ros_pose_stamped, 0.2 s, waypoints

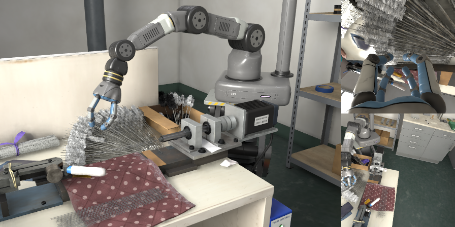R 527 -378 846, 44 -18 -88, 34 94 -2, 31, tips 0 -23 123, 22 0 123, 0 22 123, -22 0 123. Camera 1375 78 1203, -91 -25 -33, -27 96 0
pose: {position: {x: 0.5273, y: -0.3783, z: 0.8456}, orientation: {x: 0.164, y: 0.955, z: -0.054, w: 0.240}}
gripper: {position: 0.0313}
thumb: {thumb_x: 0.0000, thumb_y: -0.0228, thumb_z: 0.1235}
index: {index_x: 0.0224, index_y: 0.0000, index_z: 0.1230}
middle: {middle_x: 0.0000, middle_y: 0.0219, middle_z: 0.1230}
ring: {ring_x: -0.0223, ring_y: 0.0000, ring_z: 0.1233}

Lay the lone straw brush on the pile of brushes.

pose: {position: {x: 0.5237, y: -0.3691, z: 0.8825}, orientation: {x: 0.164, y: 0.956, z: -0.054, w: 0.239}}
gripper: {position: 0.0528}
thumb: {thumb_x: 0.0000, thumb_y: -0.0335, thumb_z: 0.1234}
index: {index_x: 0.0332, index_y: 0.0000, index_z: 0.1230}
middle: {middle_x: 0.0000, middle_y: 0.0328, middle_z: 0.1230}
ring: {ring_x: -0.0331, ring_y: 0.0000, ring_z: 0.1233}
